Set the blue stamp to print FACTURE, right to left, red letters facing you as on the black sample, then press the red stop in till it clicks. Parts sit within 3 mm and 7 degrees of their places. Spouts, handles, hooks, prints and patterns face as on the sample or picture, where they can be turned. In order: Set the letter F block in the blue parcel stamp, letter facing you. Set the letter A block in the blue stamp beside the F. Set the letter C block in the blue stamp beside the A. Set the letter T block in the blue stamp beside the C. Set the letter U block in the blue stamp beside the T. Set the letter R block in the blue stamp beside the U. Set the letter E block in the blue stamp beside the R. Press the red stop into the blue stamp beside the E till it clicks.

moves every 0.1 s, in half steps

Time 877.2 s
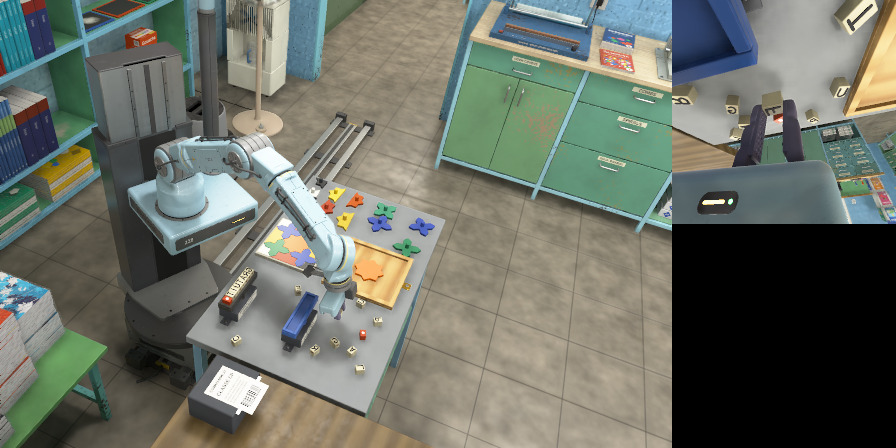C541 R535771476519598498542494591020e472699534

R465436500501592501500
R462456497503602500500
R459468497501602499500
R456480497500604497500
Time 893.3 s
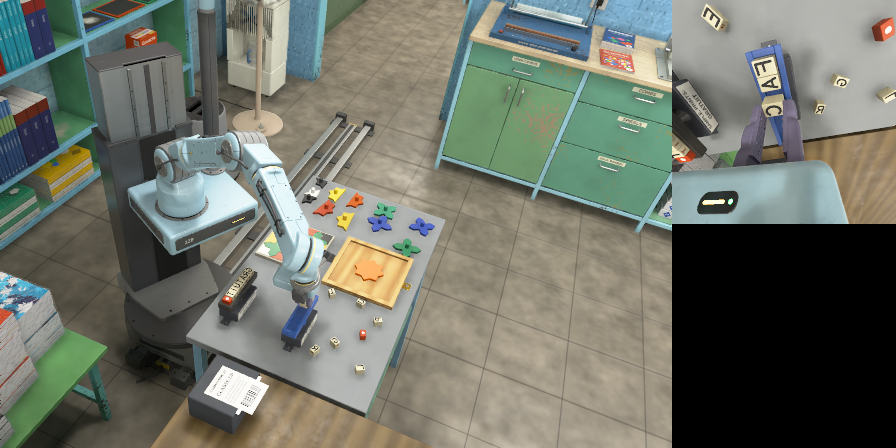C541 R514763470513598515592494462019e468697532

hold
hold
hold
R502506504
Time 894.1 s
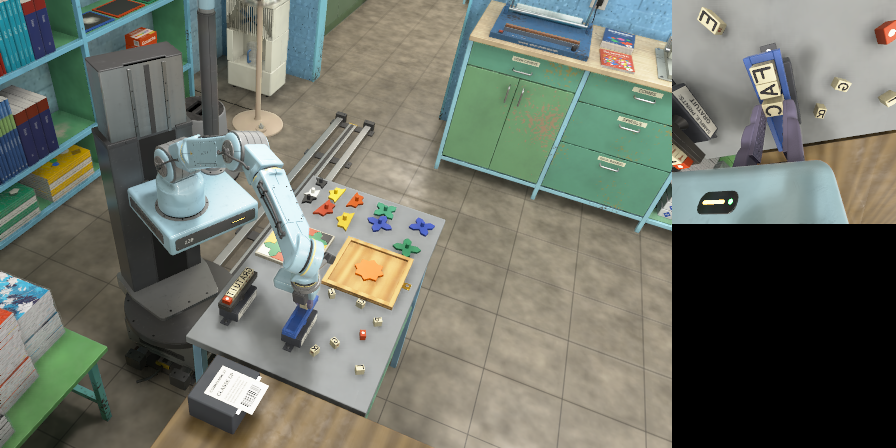C541 R514765471513598515592494461019e469697532

R497504503
R499506504
R502508504e509504505
R501508501e510506504
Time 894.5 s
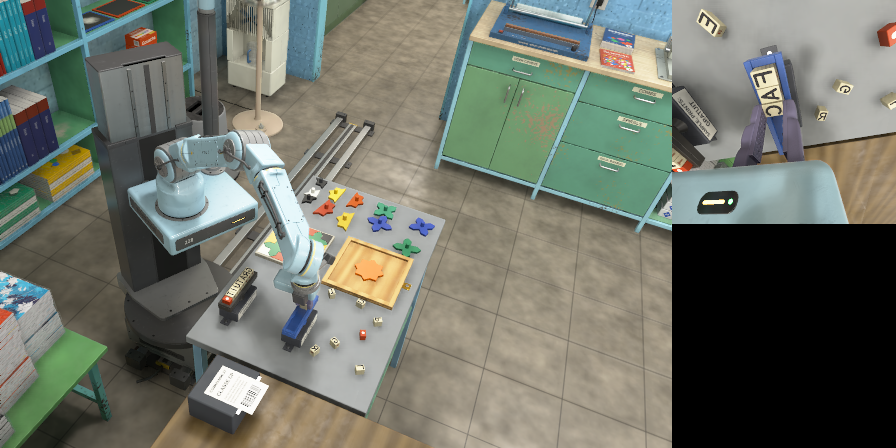C541 R514766472513598515592494461020e469697533

R501504501
hold
hold
R500502500500500500510
hold
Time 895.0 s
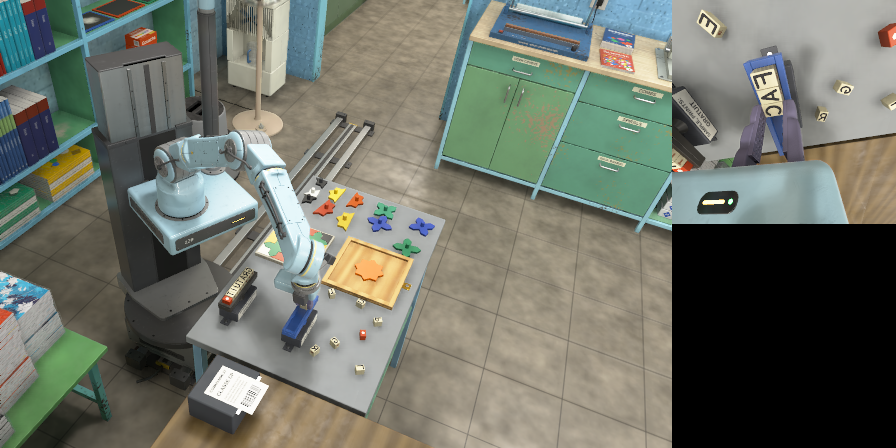C541 R514766472513598515592494461020e470698533

hold
hold
R500498500
R500490500
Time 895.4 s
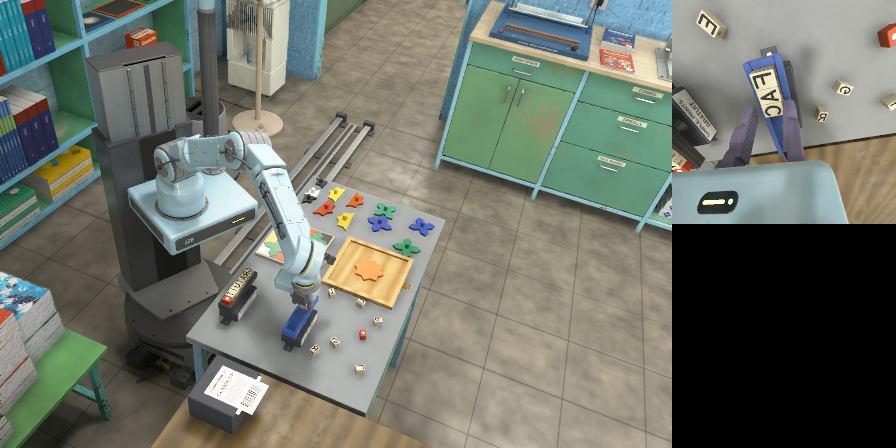C541 R515766472513598515592494461030e470698533

R503478506497488497500
R508466518494466492500
R512466531490440485500
R514474538487420479500
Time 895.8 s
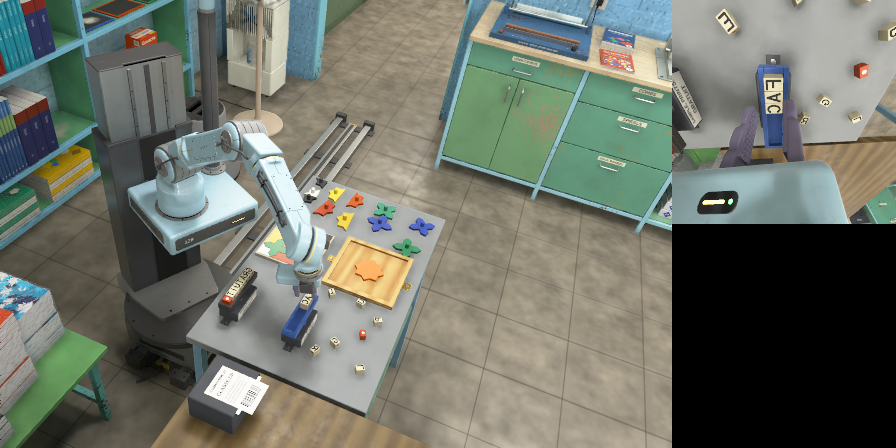C541 R517760477516598514599484495030e467692536

R514484543482408478500
R514492543478406477500
R514496543478404477500
R513502542477406478500
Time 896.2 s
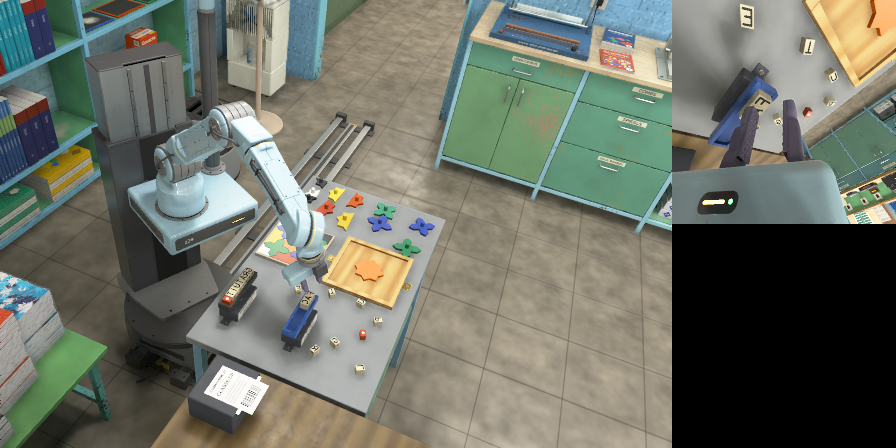C541 R520758486524596512573474563030e460684539

R514508543474406478500
R514512543472406477500
R515522539471408478500
R518534539470410480500
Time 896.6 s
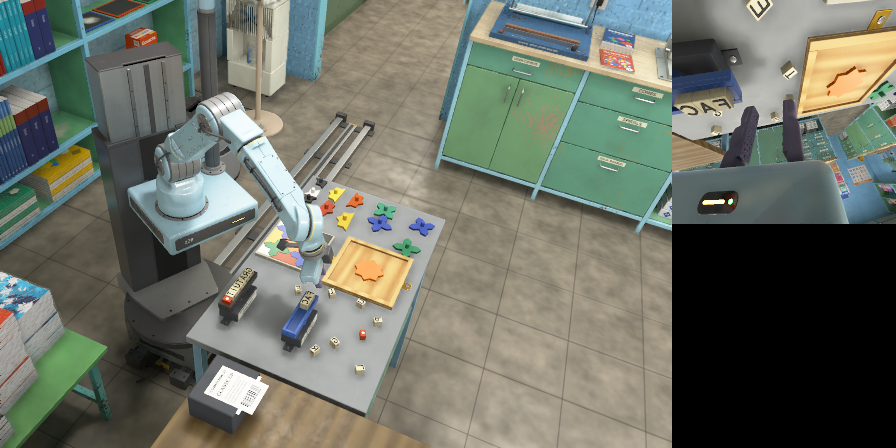C541 R523762495531594510509486599030e453679539

R524548539473422482500
R529564530478448488500
R526560519487470493500
R514536508
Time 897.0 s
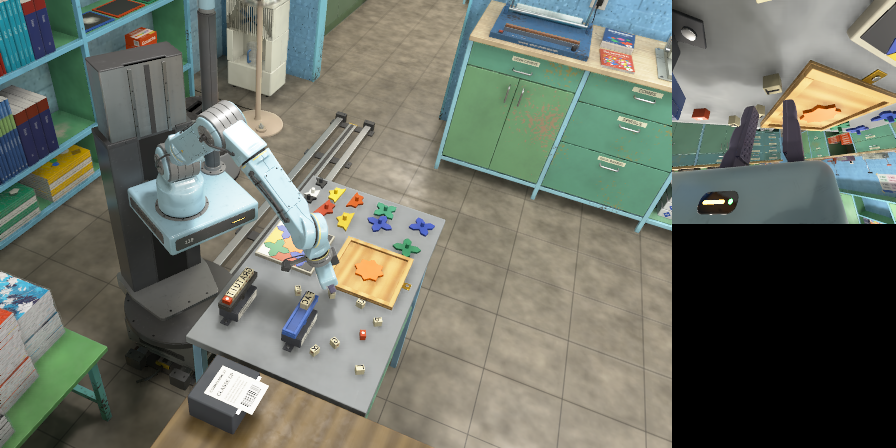C541 R529774501535593509473500596030e454683535

R503512503
hold
R500500500500500500500
hold
hold
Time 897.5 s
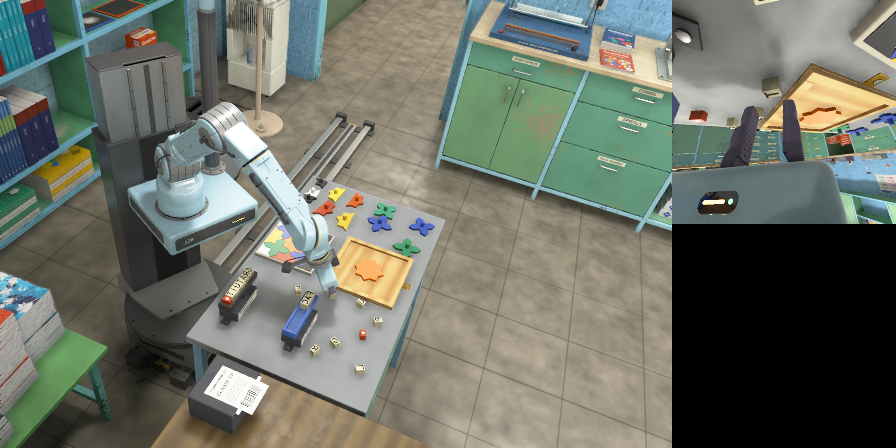C541 R529775501535593509473501596030e454684535

R503510500
R507520501
R510526501
R508524500
